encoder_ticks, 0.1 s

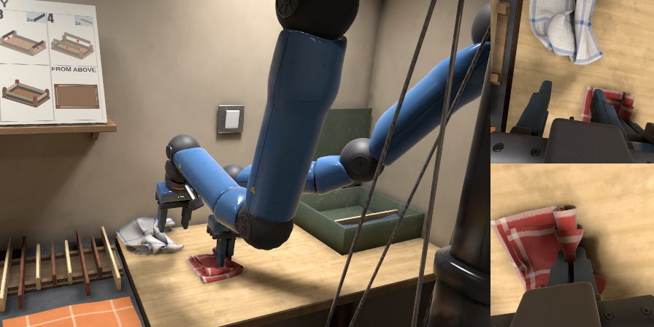R joints -42 32 48 3 -77 42, 471 155 15, 0 7 -100, -1 -100 -7, 10. L joints 8 6 101 2 -89 -8, 535 274 108, 31 1 -95, 0 -100 -1, 52. Torso joints 755. Base. Camera -424 577 549, 85 -45 -26, -45 -89 5
1566,2411,2591,2080,1172,2530,10,2144,2119,3195,2074,1033,1956,52,755,0,0,2048

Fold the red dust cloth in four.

1567,2411,2587,2082,1175,2529,5,2145,2120,3194,2075,1033,1956,52,755,0,0,2048
